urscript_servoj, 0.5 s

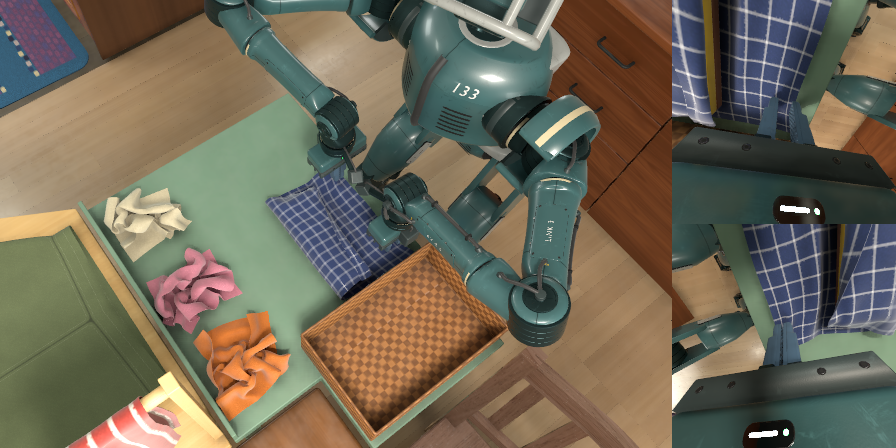R joints 99 27 -101 127 -85 79 9, 295 -54 39, -5 1 -100, 100 0 -5, 1. L joints 101 40 -111 136 86 -74 5, 292 124 13, 0 0 -100, -100 -1 0, 17. Torso joints 247. Base. Camera 734 437 1212, -28 -31 -91, -79 61 4
servoj([1.7197, 0.4627, -1.7676, 2.2107, -1.4909, 1.3747, 0.1565]) # right
rq_move(252) # right
servoj([1.7635, 0.6995, -1.9348, 2.3671, 1.5075, -1.2943, 0.0855]) # left
rq_move(215) # left
set_torso([0.247])
set_base([0.000, 0.000, 0.0000])

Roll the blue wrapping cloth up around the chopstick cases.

servoj([1.7193, 0.4628, -1.7673, 2.2092, -1.4898, 1.3749, 0.1547]) # right
rq_move(255) # right
servoj([1.7562, 0.6972, -1.9374, 2.3464, 1.5083, -1.2915, 0.0673]) # left
rq_move(238) # left
